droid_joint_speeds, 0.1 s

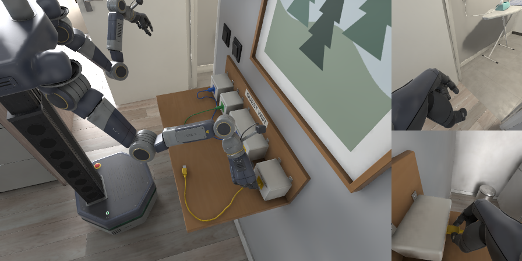R joints 39 48 -13 62 -25 -80 91, 550 -609 48, 44 -16 -89, -37 -93 -1, 1, tips 12 37 123, 16 61 126, 7 45 63, -10 43 56, -22 42 51. L joints 0 37 30 114 -15 -100 28, 496 378 153, 40 -23 -88, -50 -87 0, 20, tips 14 -22 124, 15 -71 125, 7 -43 74, -10 -40 66, -22 -39 59. Torso joints 566. Base. Camera 208 -852 766, 27 58 -77, 91 -42 0

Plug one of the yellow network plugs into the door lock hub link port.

[0.17, -0.18, 0.02, 0.29, 0.18, 0.12, -0.39, 1.00, 0.000, -0.020, 0.020, -0.010, 0.031, 0.020, 0.000, 0.000, 0.000, 0.000, 0.000, 0.000, 0.000, 0.000, 0.000, 0.01, 0.00, 0.01, 0.03, 0.01, -0.02, -0.01, 0.79, 0.000, 0.000, 0.000, 0.000, 0.000, 0.000, 0.000, 0.000, 0.000, 0.000, 0.000, 0.000, 0.000, 0.000, 0.000, 0.000, 0.000, 0.000, 0.00]
